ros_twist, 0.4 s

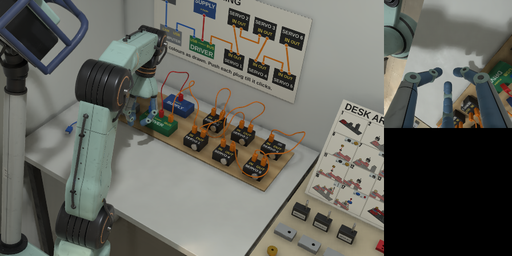R 332 118 143, -28 1 -96, 96 -4 -28, 26, tips 0 -21 147, 18 10 147, -18 11 147. Base. Camera -636 -673 1152, 66 40 -64, 56 -83 5

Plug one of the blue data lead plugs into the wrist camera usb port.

twist: {linear: {x: -0.003, y: 0.229, z: -0.041}, angular: {x: 0.01, y: 0.54, z: -0.01}}
gripper: {position: 0.027}
thumb: {thumb_x: 0.000, thumb_y: 0.000, thumb_z: 0.000}
index: {index_x: 0.000, index_y: 0.000, index_z: 0.000}
middle: {middle_x: 0.000, middle_y: 0.000, middle_z: 0.000}
cmd_vel: {linear: {x: 0.000, y: 0.001}, angular: {z: 0.000}}
